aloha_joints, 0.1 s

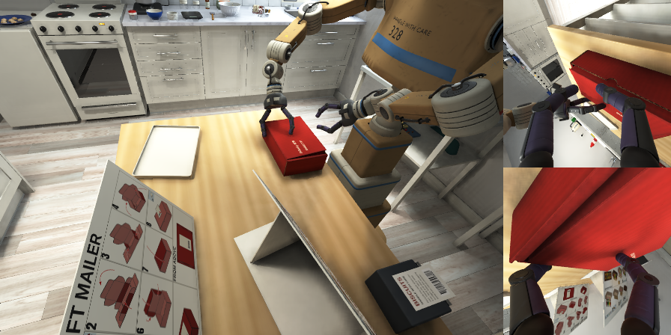R joints 72 12 -104 50 -35 25 -2, 487 -42 915, 4 64 -76, -75 53 40, 92, tips 0 -55 146, 0 54 147. L joints 72 22 -123 119 4 -48 53, 330 -14 969, 43 -63 -65, 9 74 -66, 27, tips 0 22 147, 0 -21 147. Torso joints 630. Base. Camera 828 656 1465, -24 -67 -70, -96 27 6
[1.263, 0.388, -2.152, 2.070, 0.063, -0.831, 0.918, 0.21, 0.000, 0.022, 0.147, 0.000, -0.021, 0.147, 1.249, 0.207, -1.821, 0.869, -0.608, 0.443, -0.038, 0.73, 0.000, -0.055, 0.146, 0.000, 0.054, 0.147, 0.630, 0.000, 0.000, 0.000]

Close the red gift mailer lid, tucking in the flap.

[1.276, 0.442, -2.159, 2.113, 0.069, -0.814, 0.865, 0.22, 0.000, 0.022, 0.147, 0.000, -0.022, 0.147, 1.247, 0.208, -1.824, 0.876, -0.603, 0.431, -0.047, 0.72, 0.000, -0.055, 0.146, 0.000, 0.052, 0.147, 0.630, 0.000, 0.000, 0.000]
